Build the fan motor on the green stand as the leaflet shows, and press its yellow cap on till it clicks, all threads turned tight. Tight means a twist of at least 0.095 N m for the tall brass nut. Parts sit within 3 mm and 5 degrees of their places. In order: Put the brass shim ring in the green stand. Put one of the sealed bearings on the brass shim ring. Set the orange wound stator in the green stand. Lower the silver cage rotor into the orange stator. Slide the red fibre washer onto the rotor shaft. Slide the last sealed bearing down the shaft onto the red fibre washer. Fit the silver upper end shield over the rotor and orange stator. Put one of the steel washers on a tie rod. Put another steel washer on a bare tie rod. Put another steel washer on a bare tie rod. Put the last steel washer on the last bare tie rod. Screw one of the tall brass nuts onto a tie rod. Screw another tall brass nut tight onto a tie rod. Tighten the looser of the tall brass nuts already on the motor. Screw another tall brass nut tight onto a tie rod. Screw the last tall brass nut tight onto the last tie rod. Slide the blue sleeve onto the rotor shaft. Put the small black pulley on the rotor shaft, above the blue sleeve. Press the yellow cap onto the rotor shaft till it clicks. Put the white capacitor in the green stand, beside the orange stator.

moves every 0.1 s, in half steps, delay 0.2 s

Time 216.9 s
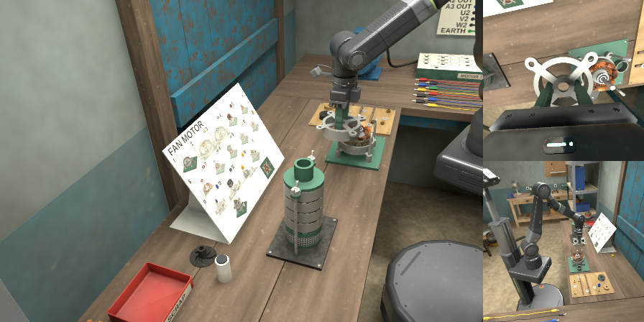C534 R562644497500600500549500587042e631521485

R556480559502494499500
R544500548500496500500
R528526530
R514546515502498499500
R506558506
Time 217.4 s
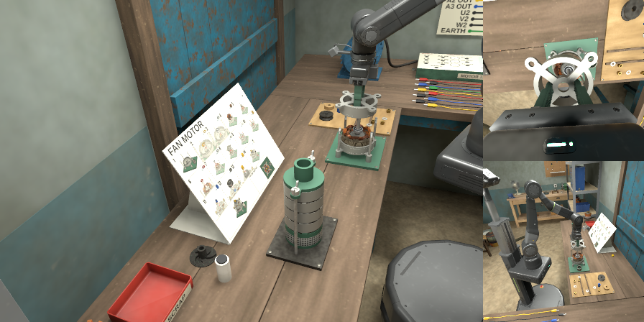C534 R580636516500600500541500591042e645517490

R501562502
R503550501
R502532499
R502512499
hold
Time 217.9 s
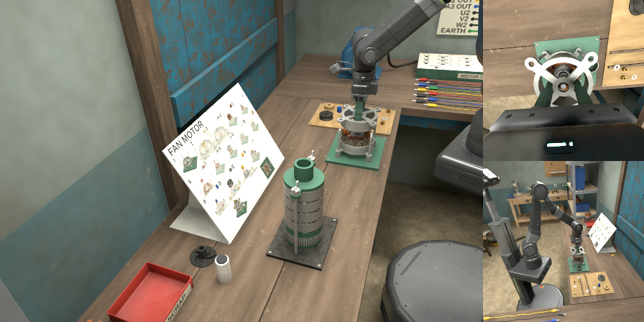C534 R581650518501600500540499592042e634520492

R503498501
hold
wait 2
R500504500
R500510500
R502516499
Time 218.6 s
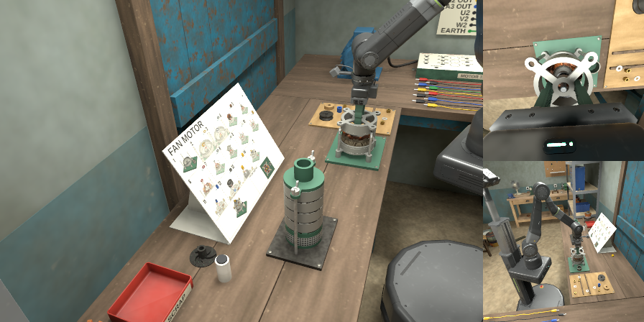C534 R581652518500600500540500591042e633521493

R503518501
R503522501
R503524501
R502522499
R500516500
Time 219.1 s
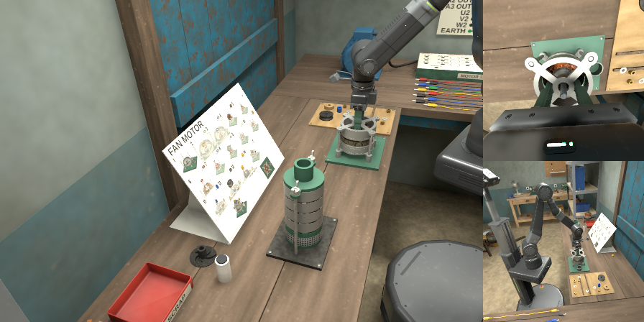C534 R581658518500600500540500591042e629523493

R500508500
hold
hold
R503502501500500500510
hold
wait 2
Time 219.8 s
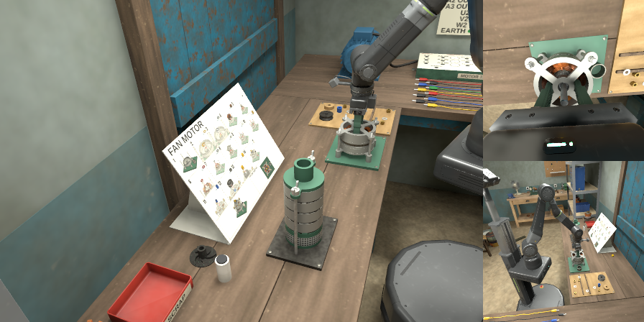C534 R581661518500600500540499592042e625524494

hold
hold
R502490499
R502476499
R503454501
R501432502
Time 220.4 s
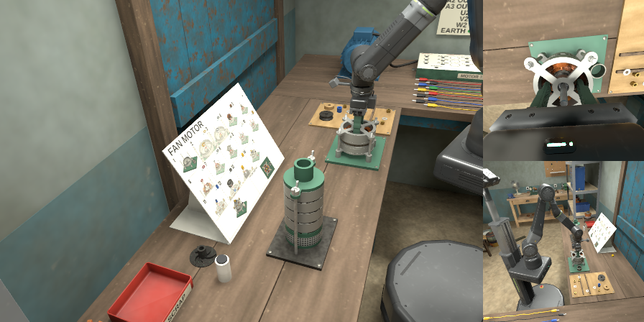C534 R581661518501600500540499591052e625524494

R503424501
R504430502
R507448512498496501479
R516472525500494500500
R525498543500488500500
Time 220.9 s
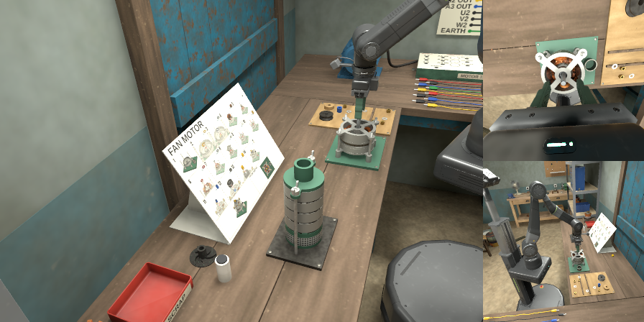C534 R581646518500600500540499592052e639518492

R534524561500478500500
R541544573500472500500
R545556576500468500500
R543560577500466500500
R543564577502466499500
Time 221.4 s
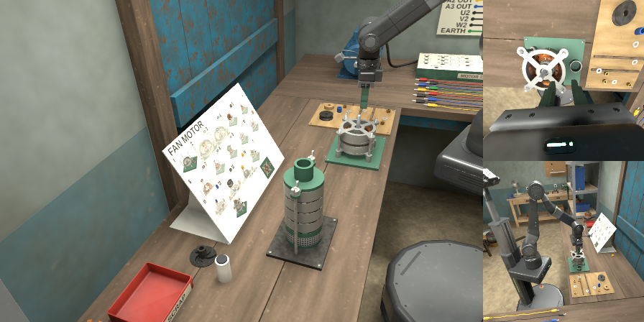C534 R588646531500600500526500597031e640518497

R544566574503468501500
R541564569503472501500
R535560560502478499500
R526554545500486500500
R517544527501492502500
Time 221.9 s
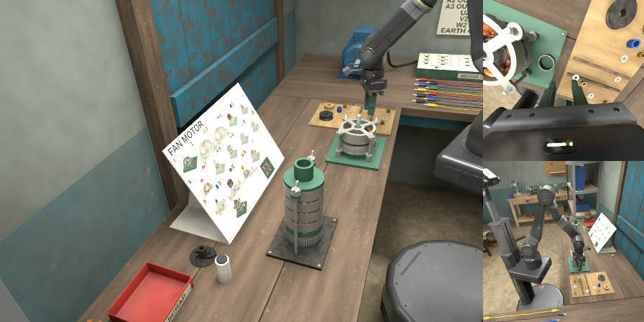C534 R600663551500600500496500600031e630525513

R507532512
R504520502502500499500
R502508499
hold
hold
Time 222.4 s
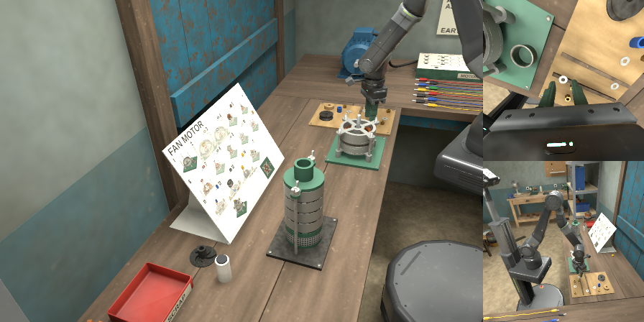C534 R603674558500600500489500599031e624532523

hold
hold
R501498497
hold
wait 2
R502512499
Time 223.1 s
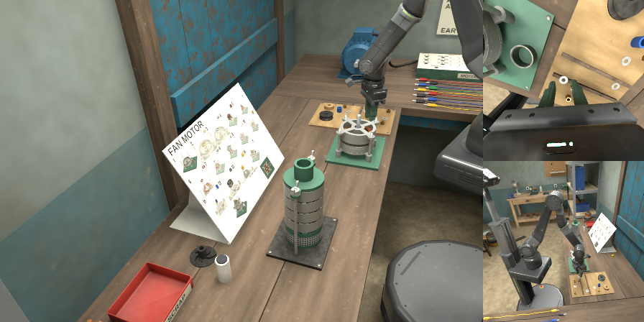C534 R603674558500600500489500599031e623532523

R500524500
R500528500
R502520499
R502510499
hold
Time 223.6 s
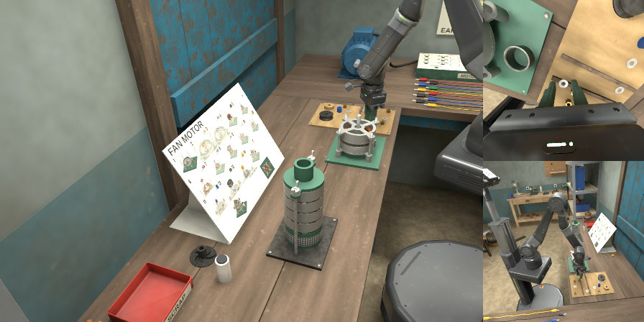C534 R603678558500600500489500599031e620535525

hold
R502500499500500500496
hold
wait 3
R502500499500500500496
hold
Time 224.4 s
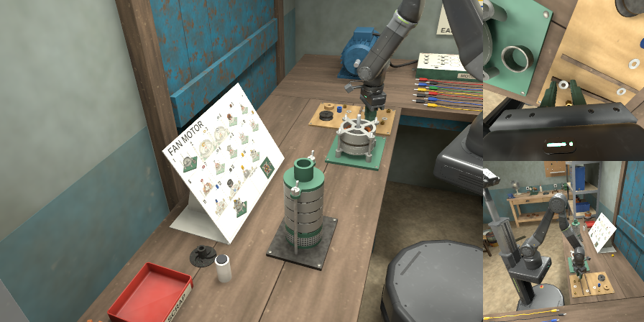C534 R603679558500600500489500599027e619536526

R502500499500500500496
hold
R502500499500500500496
hold
hold
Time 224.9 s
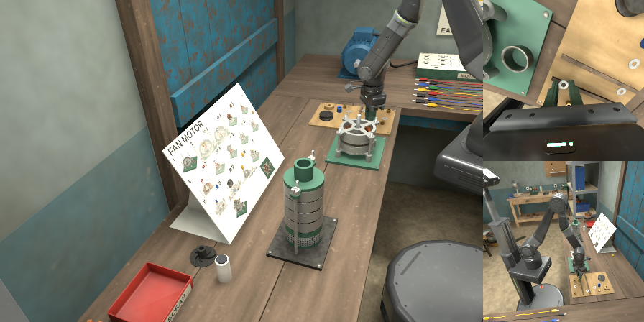C534 R603679558500600500489500599020e619536526

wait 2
R502486499
R501468497
R491452489501504502500
R477440479501510502500
R460434466500518500500
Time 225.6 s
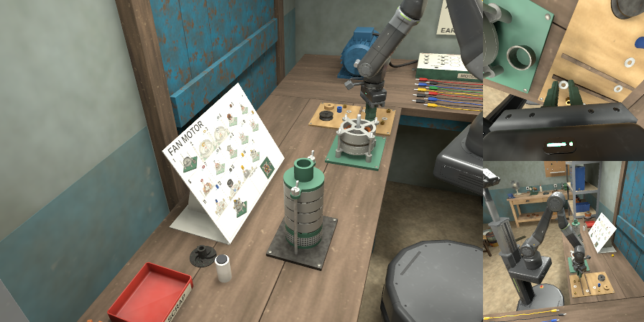C534 R603675557500600500490500599019e621534524

R448432455500526500500
R443438451500532500500
R444444452500536500500
R446448451498536501500
R447448453498534501500
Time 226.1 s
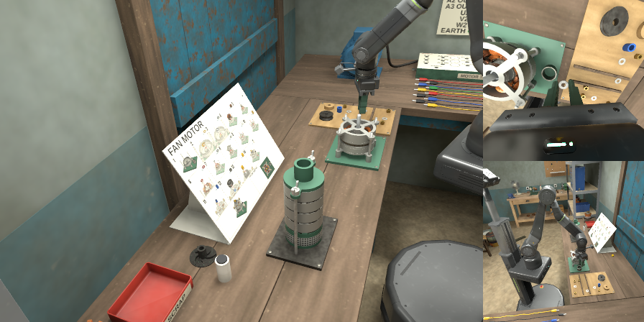C534 R590658547500600501512499599019e629525510

R452454457498528501500
R457460461500522500500
R465470470500516500500
R477480479498510501500
R489498490
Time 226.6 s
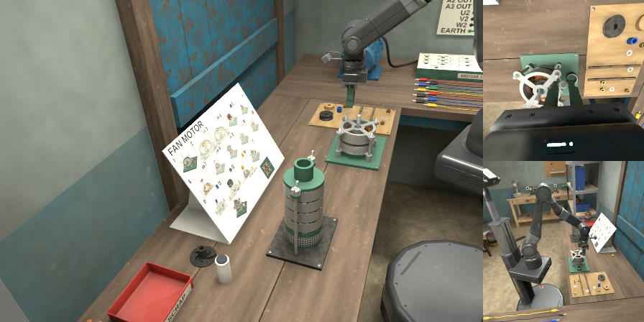C534 R577646536500600501538499593019e632522500

R498512497
R503512501
R503504501
hold
hold
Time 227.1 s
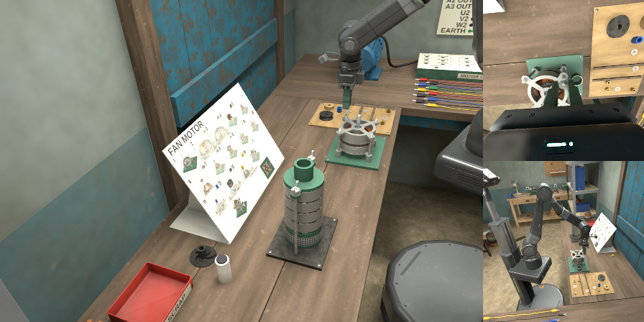C534 R575647534500600500540500591019e630522499

R502514499
R502528499
R500530500
R502524499
R503514501
R503506501
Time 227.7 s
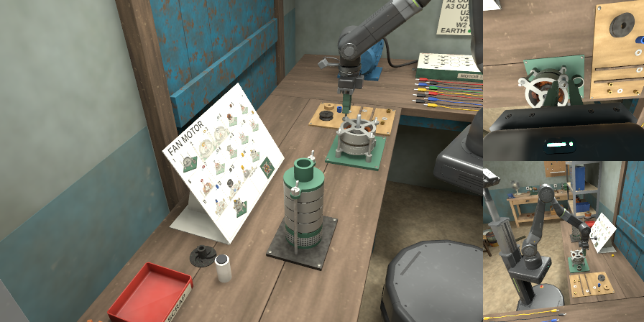C534 R575651534500600500540500592019e627524500

R502502499
R502504499
R502510499
R502516499
R502516499
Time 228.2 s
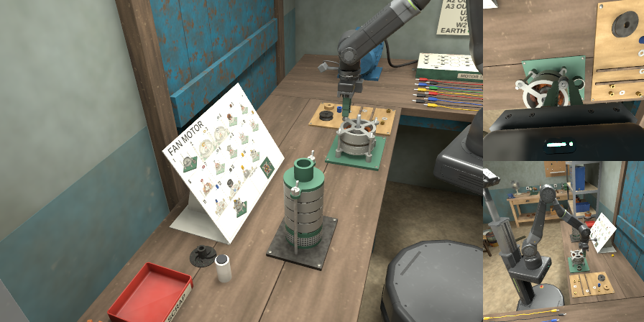C534 R575654534500600500540500592019e625525501

R502512499
hold
R502502499
hold
hold
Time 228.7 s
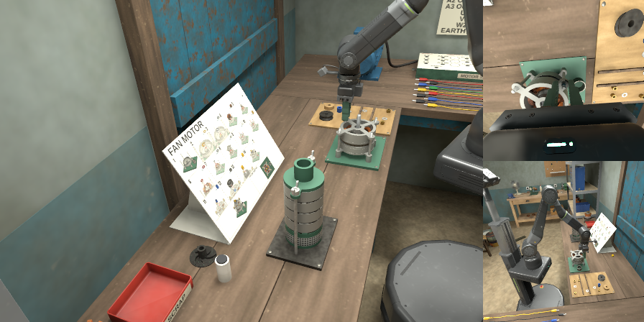C534 R575657534500600500540500592019e623526502

R502500499500500500510
R502500499500500500509
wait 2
R503490501
R503476501
R504464502
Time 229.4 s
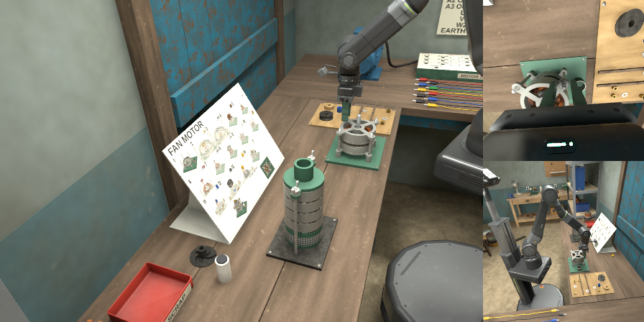C534 R575657534500600500540500592028e623526502

R508460505
R521472515500500500503
R541490531
R563508548
R579522559
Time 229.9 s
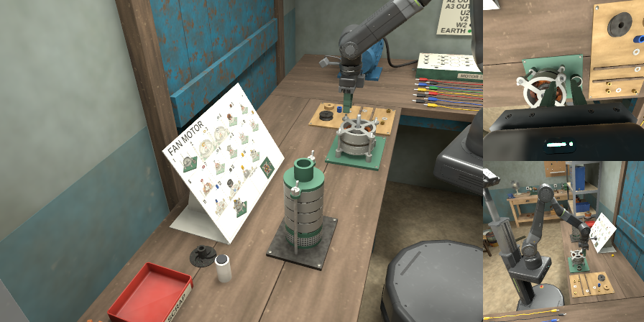C534 R577650535500600500540500592028e629523501

R585530565
R586534566
R586538566
R585542565
R582544564
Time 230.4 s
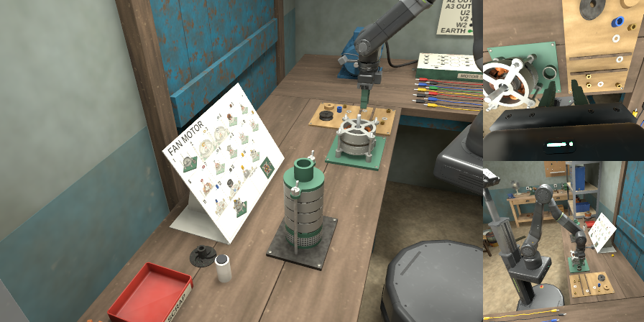C534 R596656551500600499540501591031e634523510

R580546561
R568548552
R553548540
R535542525
R516534511
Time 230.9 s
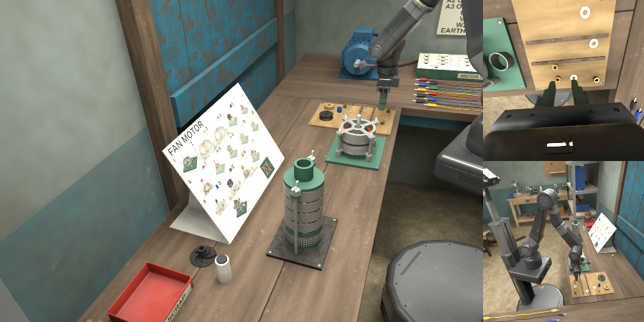C534 R617668567500600499540501591031e634528526

R504522502
hold
R501500497
hold
hold
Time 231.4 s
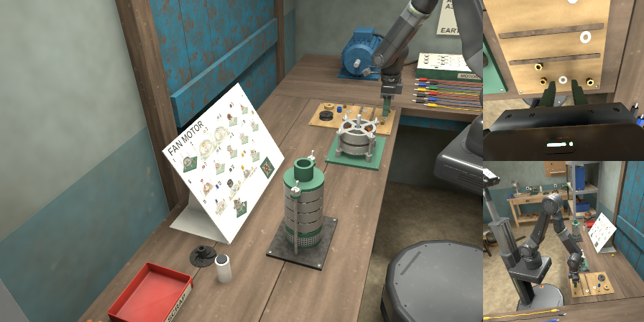C534 R622676571500600500540500592031e632533534

R499512498
R499526498
R500528500
R502520499
R502510499
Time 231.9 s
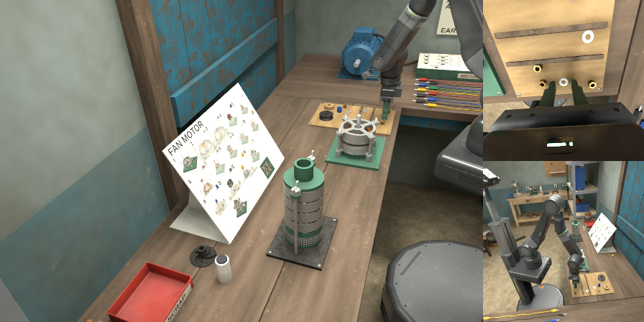C534 R622679571500600500540500592031e630535536

hold
hold
R501500497500500500496
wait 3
R502500499
R502500499500500500496
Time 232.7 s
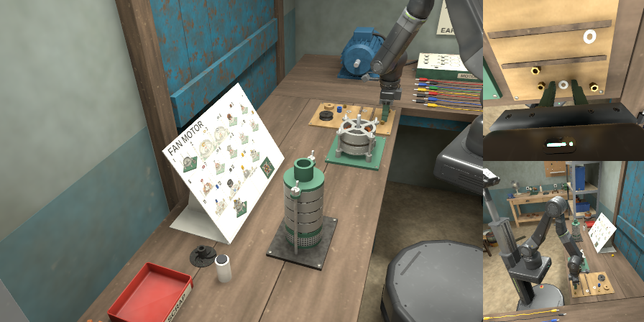C534 R622681571500600500540500591031e629537537

hold
R502500499500500500496
hold
R502500499500500500496
hold
